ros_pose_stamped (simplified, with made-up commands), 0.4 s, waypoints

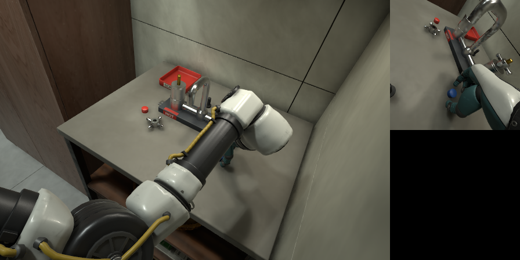R 490 -476 15, 0 0 -100, 75 66 1, 24, tips 15 20 124, 15 74 125, 6 44 71, -10 41 63, -22 39 57. Base. Camera 73 -540 500, 68 23 -70, 43 -90 11
pose: {position: {x: 0.4904, y: -0.4765, z: 0.0150}, orientation: {x: 0.413, y: 0.911, z: 0.003, w: 0.000}}
gripper: {position: 0.0238}
thumb: {thumb_x: 0.0149, thumb_y: 0.0198, thumb_z: 0.1238}
index: {index_x: 0.0146, index_y: 0.0738, index_z: 0.1251}
middle: {middle_x: 0.0061, middle_y: 0.0436, middle_z: 0.0708}
ring: {ring_x: -0.0097, ring_y: 0.0405, ring_z: 0.0631}
little: {little_x: -0.0215, little_y: 0.0393, little_z: 0.0566}
base: {forward: 0.0000, left: 0.0000, turn_left: 0.000}

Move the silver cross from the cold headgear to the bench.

pose: {position: {x: 0.5122, y: -0.4735, z: 0.1379}, orientation: {x: 0.416, y: 0.909, z: 0.002, w: 0.001}}
gripper: {position: 0.0209}
thumb: {thumb_x: 0.0149, thumb_y: 0.0213, thumb_z: 0.1245}
index: {index_x: 0.0147, index_y: 0.0718, index_z: 0.1254}
middle: {middle_x: 0.0058, middle_y: 0.0437, middle_z: 0.0732}
ring: {ring_x: -0.0097, ring_y: 0.0406, ring_z: 0.0650}
little: {little_x: -0.0211, little_y: 0.0389, little_z: 0.0595}
base: {forward: 0.0001, left: 0.0000, turn_left: 0.000}
